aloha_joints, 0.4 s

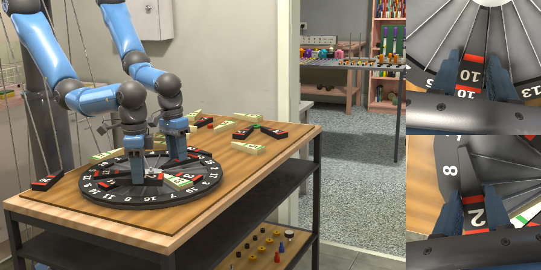R joints 16 37 66 0 -104 -47, 626 -369 84, 0 0 -100, -51 86 0, 32. L joints -35 46 47 -3 -89 106, 592 -129 61, 8 1 -100, -94 32 -7, 39. Torso joints 750. Base. Camera 1435 -1347 569, -50 82 -29, 86 51 -5
[-0.613, 0.798, 0.815, -0.055, -1.559, 1.856, 0.42, 0.274, 0.654, 1.154, 0.000, -1.810, -0.814, 0.34, 0.750, 0.000, 0.000, 0.000]

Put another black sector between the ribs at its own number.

[-0.529, 0.733, 0.971, -0.049, -1.656, 1.961, 0.45, 0.188, 0.631, 1.194, 0.000, -1.828, -0.752, 0.28, 0.750, 0.000, 0.000, 0.000]
